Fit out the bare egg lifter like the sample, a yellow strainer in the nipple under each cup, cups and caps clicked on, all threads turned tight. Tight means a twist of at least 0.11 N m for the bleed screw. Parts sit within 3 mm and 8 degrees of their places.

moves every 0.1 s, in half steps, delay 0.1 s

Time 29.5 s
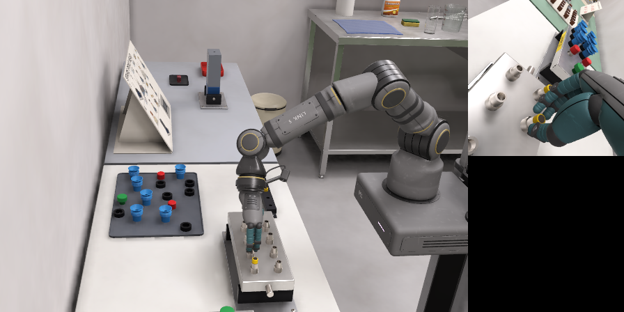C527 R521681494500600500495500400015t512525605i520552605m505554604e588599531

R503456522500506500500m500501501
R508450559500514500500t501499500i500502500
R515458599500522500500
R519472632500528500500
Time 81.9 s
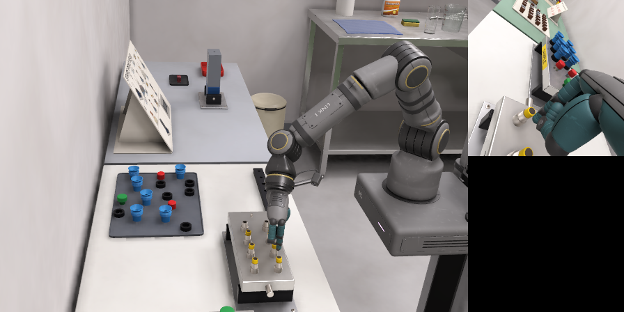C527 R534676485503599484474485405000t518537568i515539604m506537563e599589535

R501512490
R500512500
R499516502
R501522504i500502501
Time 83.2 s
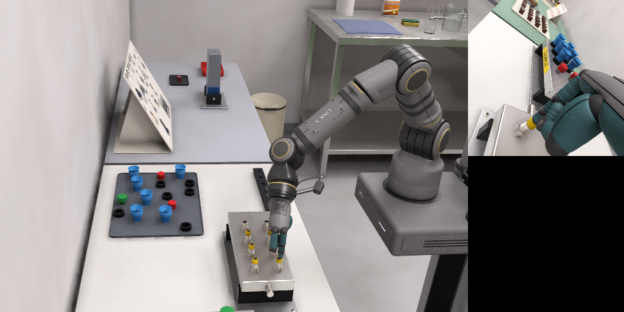C527 R535678482502598482474484405000t518537568i515539604m506537563e598591533

R476486503i499504501
R453478497i499502501
R430484495i500501500
R425498493i500499500
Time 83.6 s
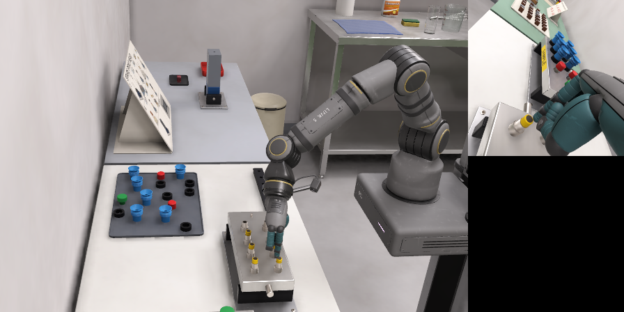C527 R532677483503599484474485405000t518537568i514541605m506537563e597591533

R443512494
R467516498
R487514500
R496512501
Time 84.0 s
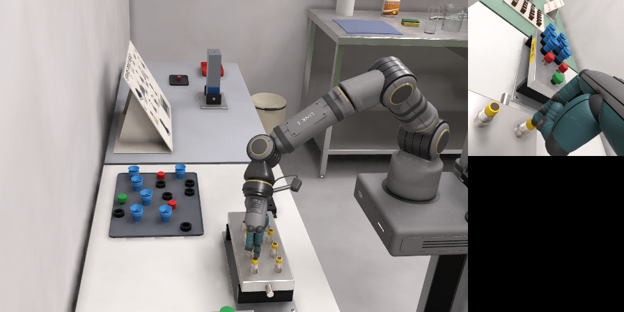C527 R522678481503599484474486405000t518537568i514541605m506537563e591597531

R499514502
R499520502
R499524504
R499528504
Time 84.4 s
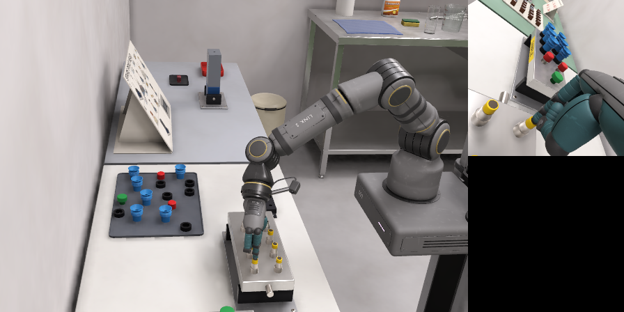C527 R521678481503599483474485405000t518537568i514540605m506537563e590598530

hold
hold
hold
R500512506
R499498508
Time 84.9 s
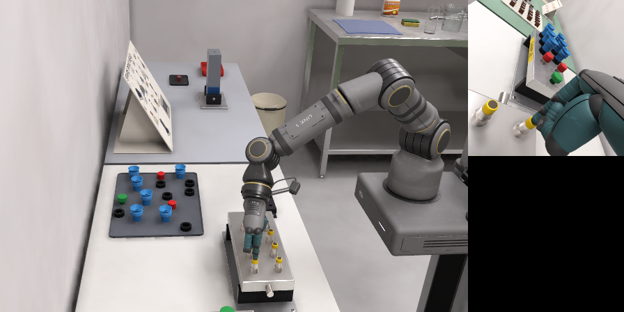C527 R521678481502598482474484405000t518537568i515539604m506537563e590598530

R498486527i500501500
R494480546
R493484569
R491498575i500499500
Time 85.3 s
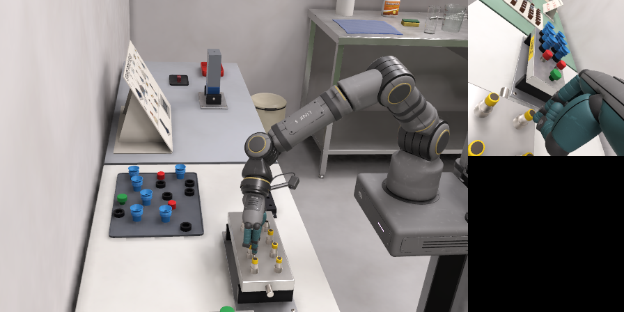C527 R521677485503599484474485405000t518537568i515540604m506537563e590597532

R494510557i500498500
R496514532i500499500
R498514512
R498514506i500501500
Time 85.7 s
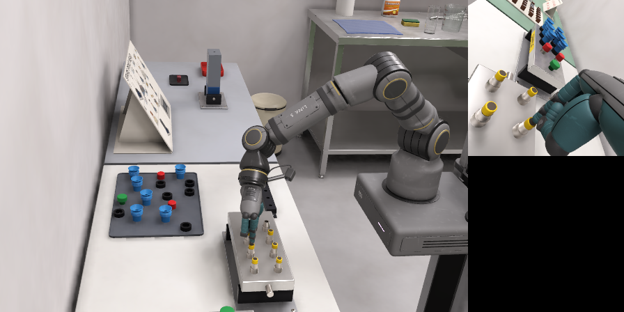C527 R520678494503599484474485405000t518537568i515539604m506537563e589595535

R497514503
R497520503
R497524503i500501500
R498526506i500501500
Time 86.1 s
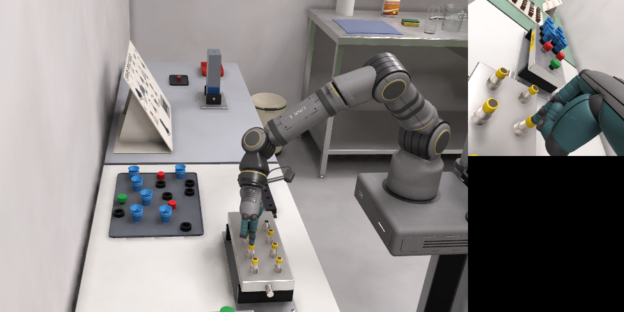C527 R520679494503599483474484405000t518537568i515538604m506537563e589596535

Ri499503501
hold
Ri499501500
Ri500501500
hold
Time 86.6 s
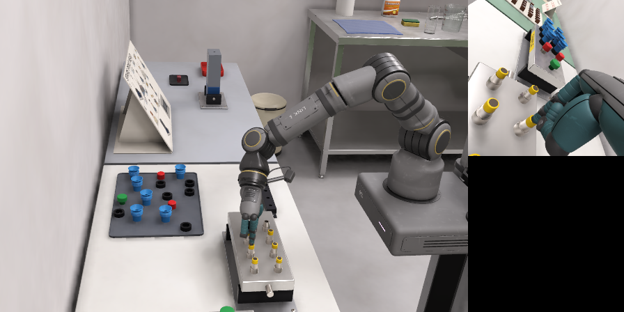C527 R520679494502598482474484405000t518537568i515539604m506537563e588596535

hold
R499512504
R498498508
R497486524
R496478547i499502500
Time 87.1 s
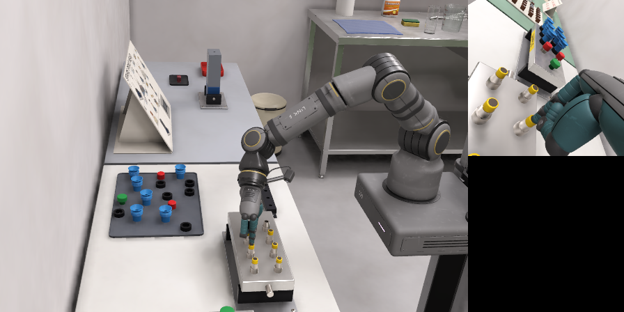C527 R520678494503599483474485405000t518537568i515539604m506537563e589596535

R494484565i499501500
R493496573
R494510557i500501500
R496514532i500501500
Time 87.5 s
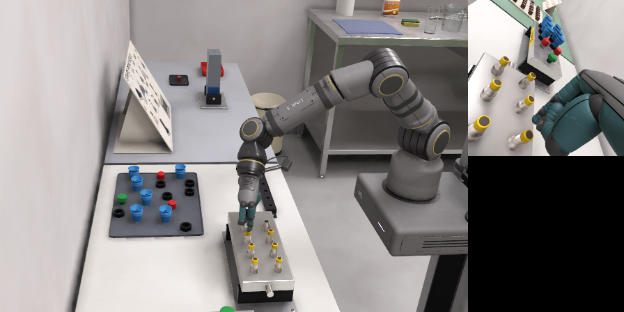C527 R519677504503599484474485405000t518536568i515538604m506537563e589594538

R498514512i500501500
R499514504i500501500
R499514502i500501500e495510490
R499518504i500501500
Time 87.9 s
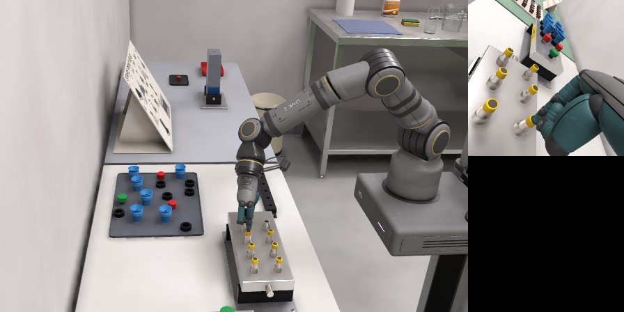C527 R518678507503599484474485405000t518536568i515537603m506537563e587595539

R499522504
R499526504i499502501
hold
hold
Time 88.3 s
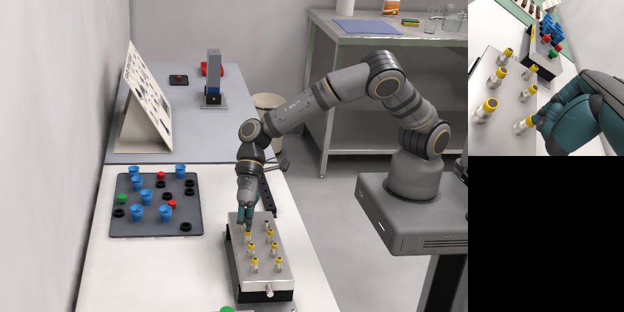C527 R518679507502598483474484405000t518536568i515537604m506537563e587596538

Ri499504501
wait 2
R499510504i499503501
R499496504504500499500i499504501
R497480501510500501500
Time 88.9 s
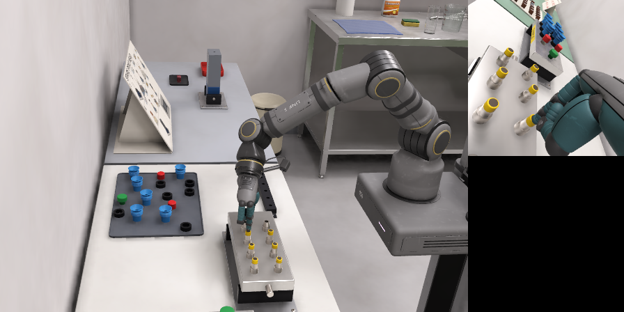C527 R518679507503599483474484405000t518536568i515538604m506537563e587596538

R498466499516500503500i499505501
R499456497523500505500i499503501
R501462496528502505500i500501500
R501474498522502503500i500502501
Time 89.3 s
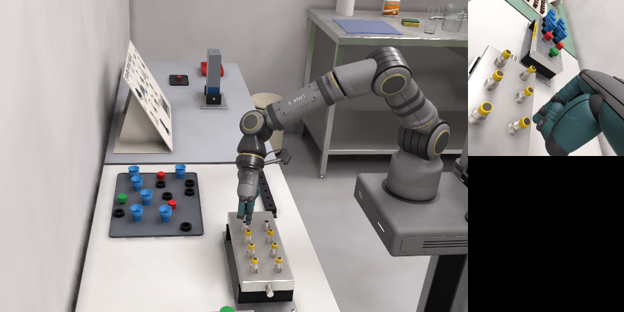C527 R518674507501600492474493404000t518537568i515540604m506537563e590594538

Ri500501500
hold
hold
hold
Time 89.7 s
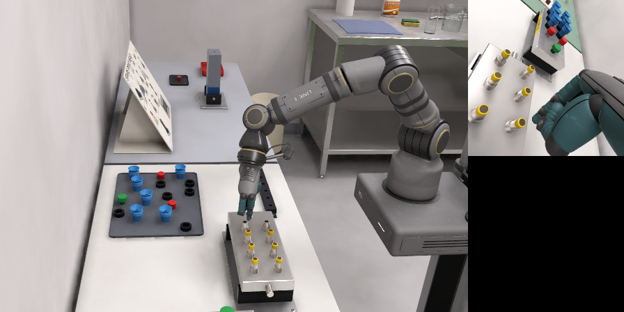C527 R518671507500600500473500404000t518537568i515538604m506537563e593592536

Ri500501501
hold
R500502500
Ri499501501
hold
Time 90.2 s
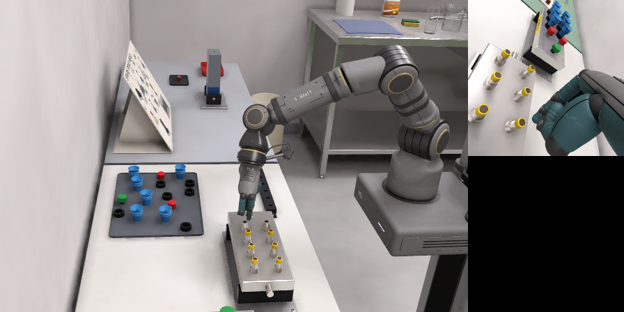C527 R518672507500600500473500404000t518537568i515539604m506537563e593592536

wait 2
Rt500501501i500504501
Rt499499514i499516503m499501509
Rt497484532i499532504m498512529
Rt496464535i502541501m499531539
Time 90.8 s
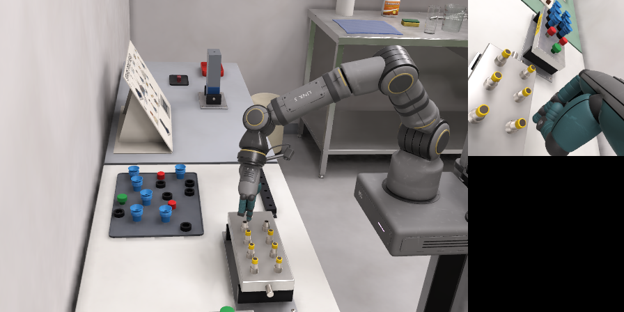C527 R518672507500600500473500404000t517537571i515542605m505536564e593592536

Rt496455522i504537497m501549532
Rt498466507i505524496m501542516
Rt499482499i504513497m501526503
Rt500493498i503507498m501511499
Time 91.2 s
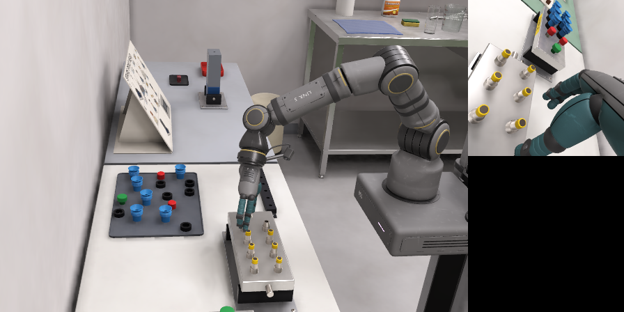C527 R518672507500600500473500404071t513497605i517582606m505579606e593592536

hold
hold
R503492522t500509501i500494501m500494500
R507486544t500515501i500488501m500488500
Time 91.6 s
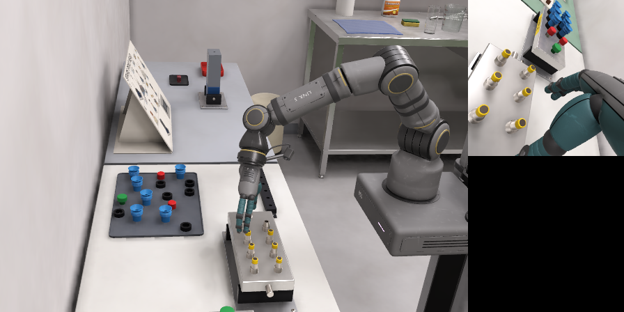C527 R518672507500600500473500404081t513490603i520589604m506590605e593592536

R512486580t500516501i500487500m500488500
R517492606t500513500i500489500m500488500
R519504624t500512500i500489500m500488500
R519516630t500507500i500489500m500488500
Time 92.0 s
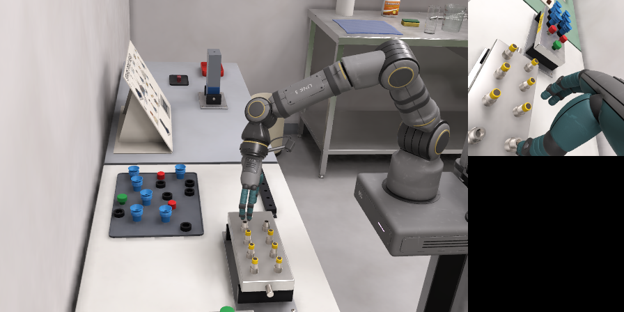C527 R520670517500600500473500404057t513506605i520575605m506577605e594589540

R521536626t500505500i500496500m500495500
R518550615i500496500m500495500
R514560588t500504500i500499500m500499500
R508558559t500501500i500498500m500498500
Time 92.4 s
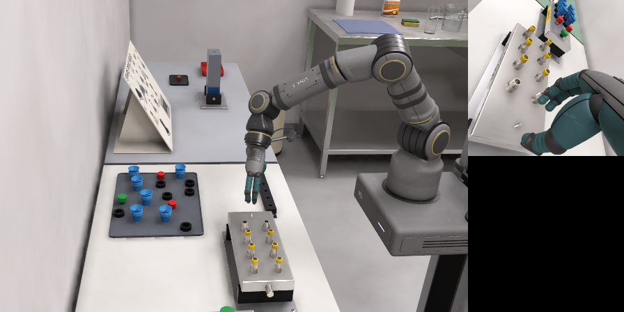C527 R523675537500600500473500404040t513514604i520566605m506567605e592588546

R505542531t500503500i500498500m500498500
Rt500499500i500499500m500499500
R501508504
hold
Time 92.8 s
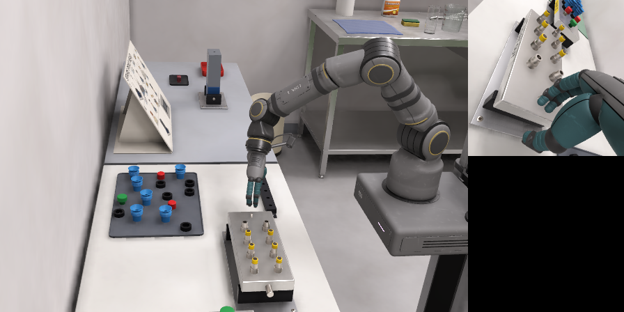C527 R524682545500600500473500404036t513516605i520564605m505564605e588591547

hold
hold
B504500500
B514499500
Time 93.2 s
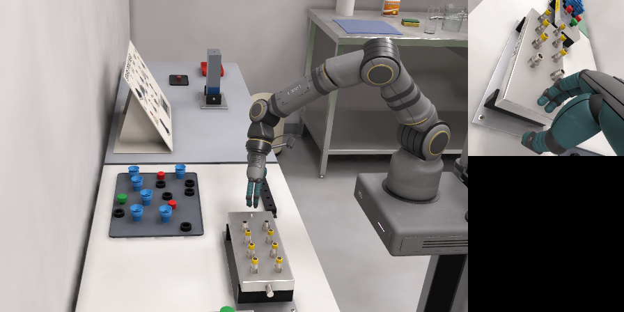C527 R524683545500600500473500404037t513514605i520564605m505564605e588591547

B529497500
B544496500
B554495500
B560494500
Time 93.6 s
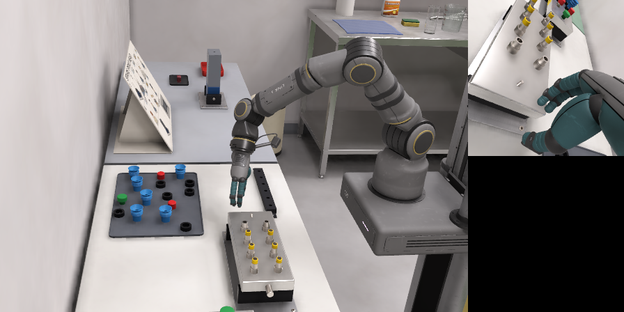C527 R511683545500600500473500404037t513514605i520564605m505564605e577591547

B560494500
B556495500
B546496500
B534497500
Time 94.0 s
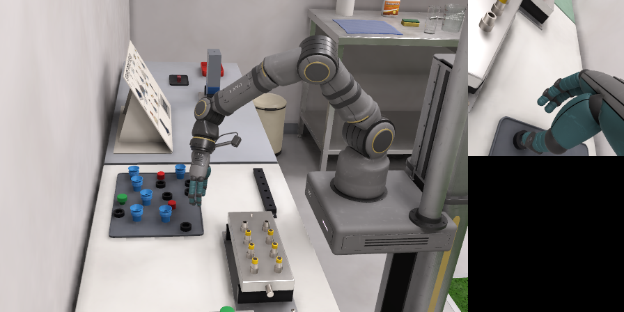C527 R487683544500600500473500404037t513514605i520564605m505564605e553591546

B518498500
hold
hold
hold
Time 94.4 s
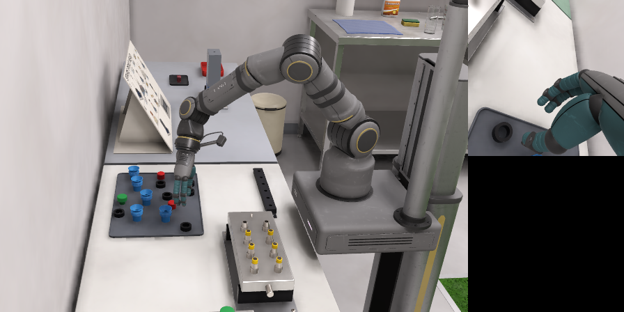C527 R480683544500600500473500404037t513514605i520564605m505564605e544591546

hold
hold
hold
R500504500
R502526501
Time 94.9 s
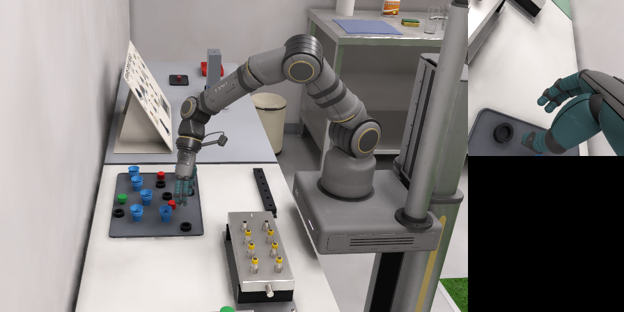C527 R481683544500600500473500404037t513514605i520564605m505564605e544591546

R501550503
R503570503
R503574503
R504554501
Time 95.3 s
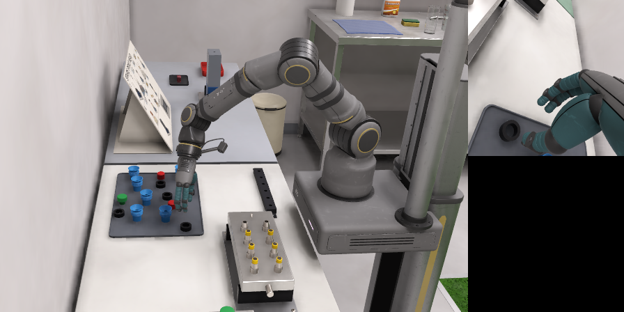C527 R481689544500600500473500404037t513514605i520564605m505564605e541594546

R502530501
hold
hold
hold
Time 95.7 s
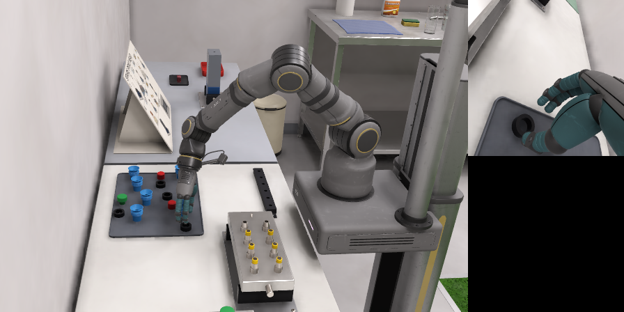C527 R481696544500600500473500404037t513514605i520564605m505564605e538597545

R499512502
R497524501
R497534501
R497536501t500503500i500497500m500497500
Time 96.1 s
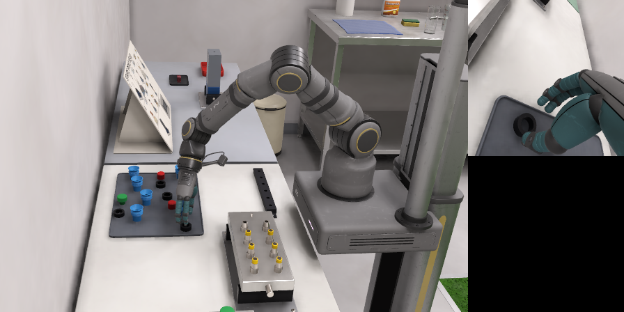C527 R481698544500600500473500404037t513514605i520564605m505564605e537598545

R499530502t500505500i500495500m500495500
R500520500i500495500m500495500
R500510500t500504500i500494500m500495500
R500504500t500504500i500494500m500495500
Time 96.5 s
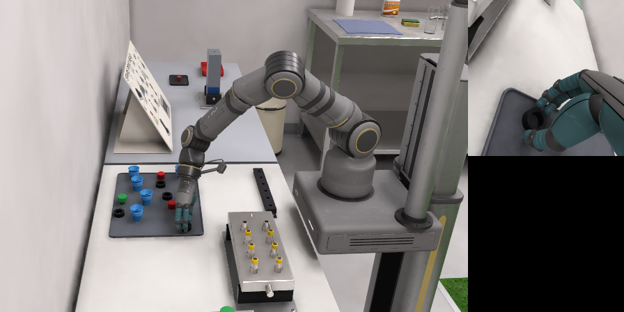C527 R481703544500600500473500404029t513518605i520560605m505560605e535601545

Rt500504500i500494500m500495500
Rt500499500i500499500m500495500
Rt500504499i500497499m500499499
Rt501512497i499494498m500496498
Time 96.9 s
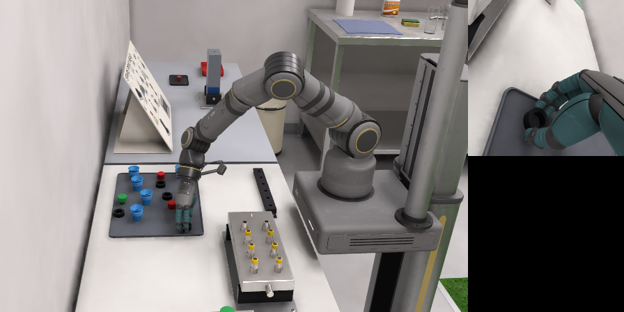C527 R481703544500600500473500404024t513519605i520555606m505556606e534601545

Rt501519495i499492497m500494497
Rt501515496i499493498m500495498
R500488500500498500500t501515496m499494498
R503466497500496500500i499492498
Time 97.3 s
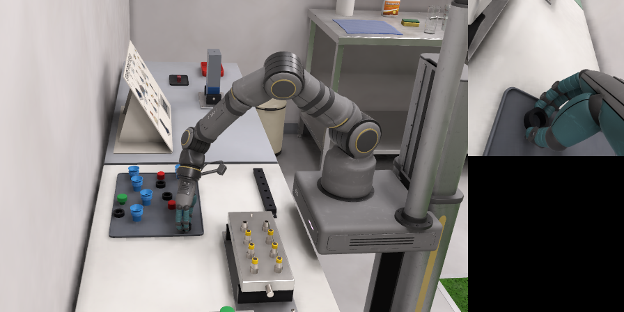C527 R481703544500600500473500404021t513521604i520555605m506555605e534601545

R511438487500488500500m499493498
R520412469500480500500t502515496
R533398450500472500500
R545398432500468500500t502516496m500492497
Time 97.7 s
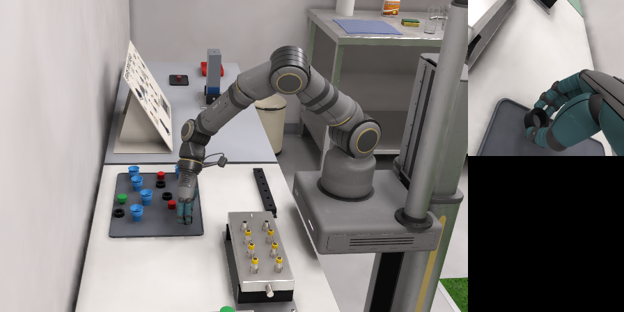C527 R482696542500600500478500402021t513521604i520555605m505555605e539597545

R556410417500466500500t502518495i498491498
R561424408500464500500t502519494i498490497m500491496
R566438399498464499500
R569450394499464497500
